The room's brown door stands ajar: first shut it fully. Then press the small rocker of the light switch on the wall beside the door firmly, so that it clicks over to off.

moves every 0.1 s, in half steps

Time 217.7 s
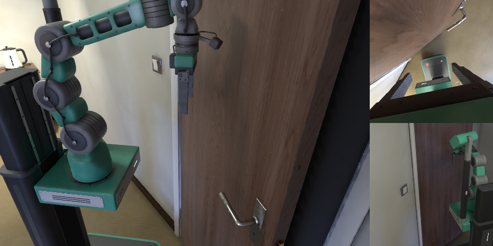C529 R504572417500600500487500401110e415529429

R500500500500500500460
R510502485499496494460
R527502463495492485460
R538504441494488477500
R542504432490484472460
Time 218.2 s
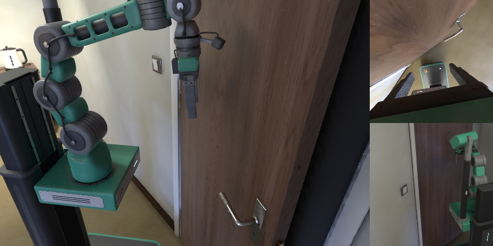C529 R509573410509600498492499400097e415529430

R544504426485480471460
R543504423482480469460
R542504420479482470460
R540502424478482471460
R542502425477480473460
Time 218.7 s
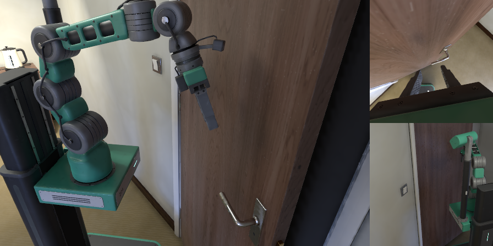C529 R522574388538591486509481402048e411531432

R545500427479480474460
R546502430480478472460
R548500434483476472465
R552500443484476473500
R556500455486476474500
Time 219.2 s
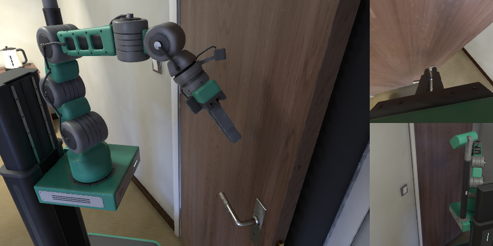C529 R535575371561577483522463410003e415531431

R556498472489480476500
R550498490493484481500
R544498502496490488500
R538500508
R534500510499496497500
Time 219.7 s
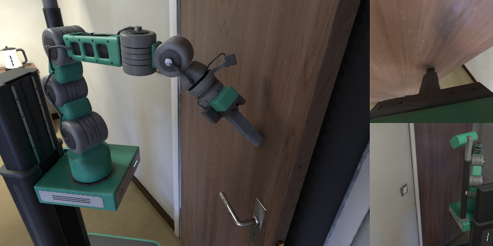C529 R547575370571569487527456414000e420532427

R534500510500494500500
R545500515500492500500
R558500521501490498500
R566500524501488498500
R571500527500488500500
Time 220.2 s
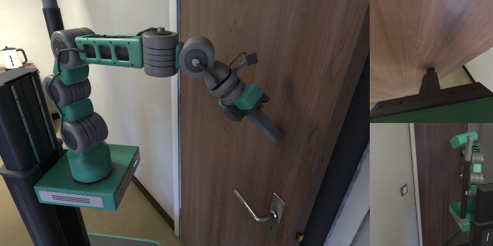C529 R561575375572569494535457417000e429533422

R570500529500488500500
R569500530498488499500
R566500531499488497500
R566498534501488498500
R566500534500486500500
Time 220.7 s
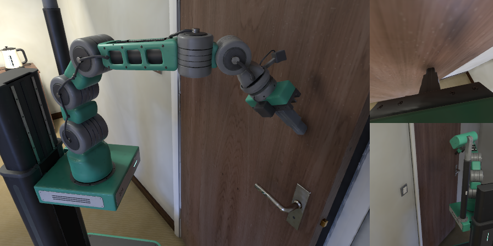C529 R579575383572569502544457421000e443536416

R567500537500486500500
R562500536501488498500
R560500537501488498500
R549500532499490497500
R539500525499492497500
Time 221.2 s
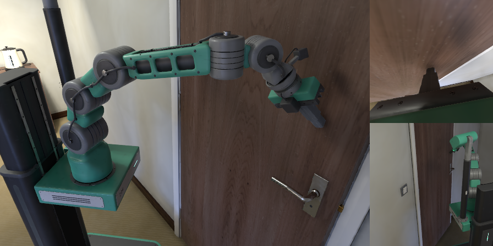C529 R593575392572569509552456426000e459543412

R529496521500494500500
R525498516500494500500
R525500516
R530500520
R530502520
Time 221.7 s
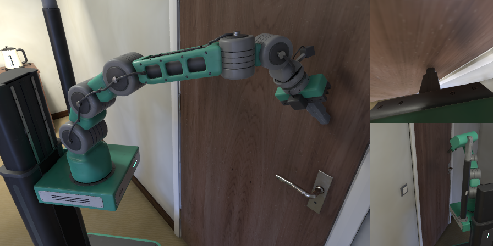C529 R599574396571570512555456428000e465547410

R527502517501498498500
R525500516
hold
R525502516
hold
hold
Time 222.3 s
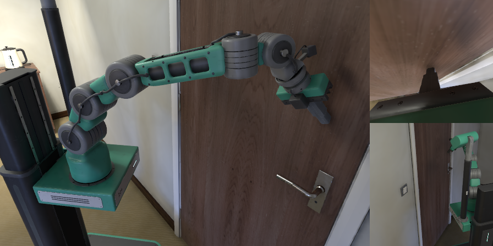C529 R599574396570571512555457429000e467548410

R514502512
R494502501
R466502511502498501500
R435500529505500510500
R417494546507502514500
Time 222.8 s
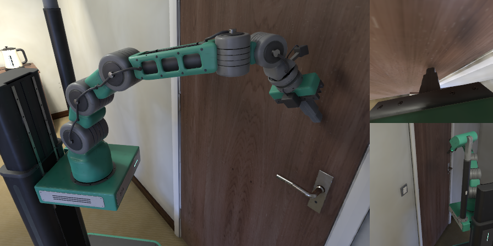C529 R592575400568572514557459429000e460543412

R410500561506502516500
R412500572507502514500
R415500578507502514500
R419500583507502514500
R423500588508502513500
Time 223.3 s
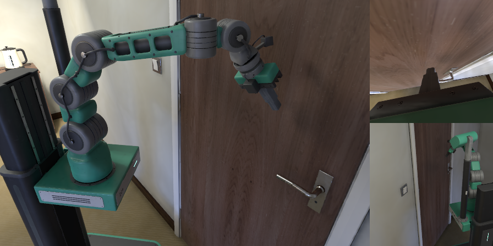C529 R570574419560578517559471425000e441533422

R424498591508502510500
R425500589508502510500
R427500591508502510500
R427498591508502510500
R428498589507502507500
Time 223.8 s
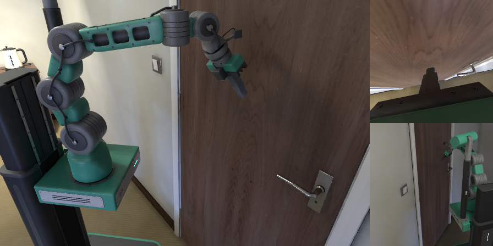C529 R550574442554582521559481421000e423530429

R428498589507502507500
R427498591510502507500
R429496590510500507500
R429496590510500507500
R430496588510500507500
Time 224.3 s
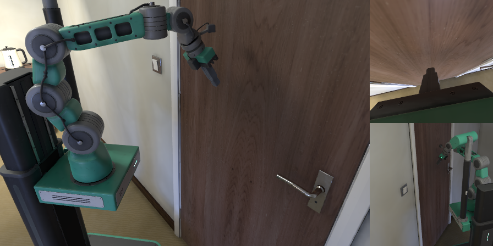C529 R530573466551582526558490419000e407531427

R429498590510500507500
R428496592510500507500
R428496592512498508500
R429496590512498508500
R431496591513498506500
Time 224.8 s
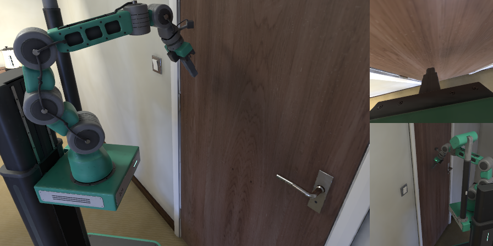C529 R511572490546582533558501419000e402533420

R430496593513498506500
R430498593514498507500
R431498591514498507500
R428496592514496507500
R430496593513496506500
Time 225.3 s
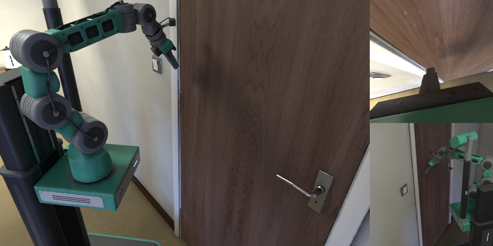C529 R492571515541580544559514420000e406533414

R430498593513498506500
R431498591514498507500
R429498590516498505500
R429498590514500504500
R433502585514500504500
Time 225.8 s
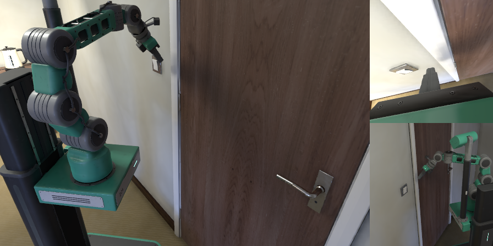C529 R475571537537577553558525423000e414531418

R438502581514500504500
R447502566511500502500
R459502555509500501500
R474504536
R488502514
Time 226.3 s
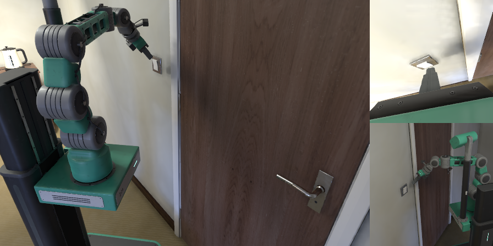C529 R460572555536572559557533425000e418531426

hold
R500498500502500501500
R500500500
hold
hold
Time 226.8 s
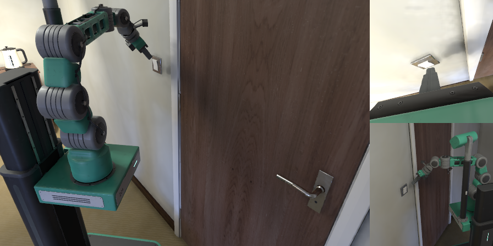C529 R460572556535572560557534425000e418531425

R496510509
R491526525
R488540540
R491546547
R499538545
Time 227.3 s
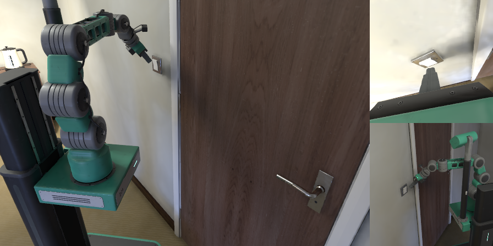C529 R458579563535572559557534425000e418531432

R508528539
R515514529
R517504518
R516500513
R515500510
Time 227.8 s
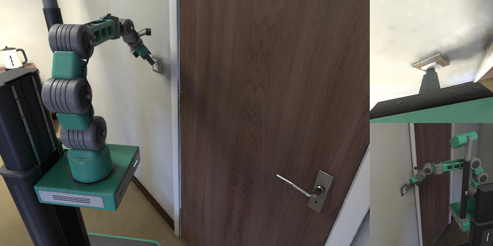C529 R461583570535572560557534425000e419532440

R517500511
R520502513
R517502514
hold
hold
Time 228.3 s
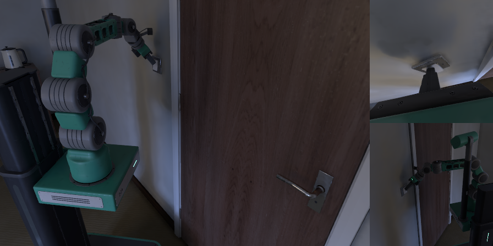C529 R462583571534573559557534425000e420532441

R500500500502500497540
R482496484502500497540
R464488467501500498540
R455478456503500499540
R460474459500500500540
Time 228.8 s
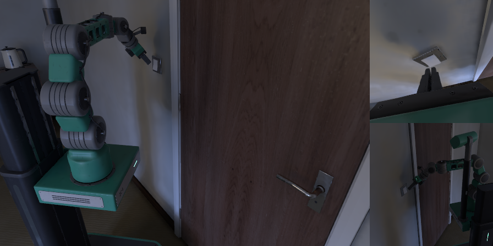C529 R455580564535571560557535426008e418531433

R467470462499500502540
R474470471499500502540
R482476476500500500540
R493488488498500499540
R501496496498500499540
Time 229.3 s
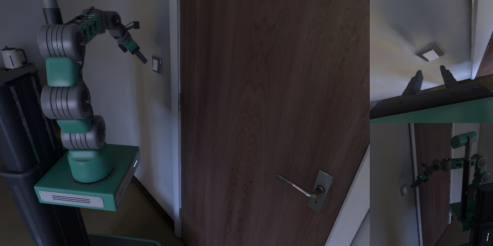C529 R450574558535572560557534425053e418531427

R500500500500500500540
R500500500500500500540
R500500500500500500540
R500500500500500500534
R500500500
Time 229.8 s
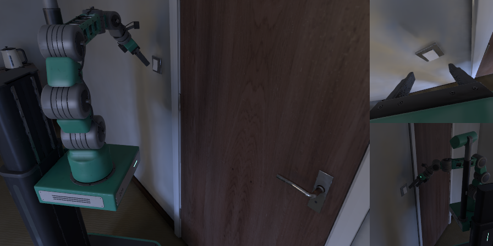C529 R450574558535572560557534425098e418531427

hold
hold
hold
hold
hold
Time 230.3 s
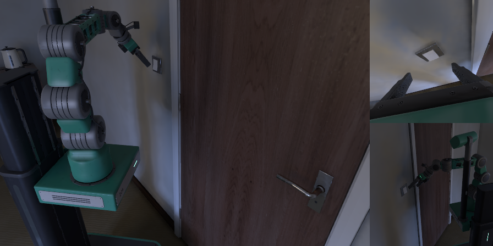C529 R450574558535572560557534425110e418531427

hold
hold
hold
hold
hold
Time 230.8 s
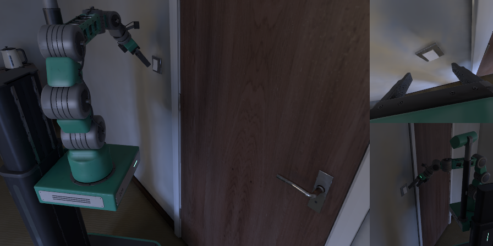C529 R450574558535572560557534425110e418531427

done
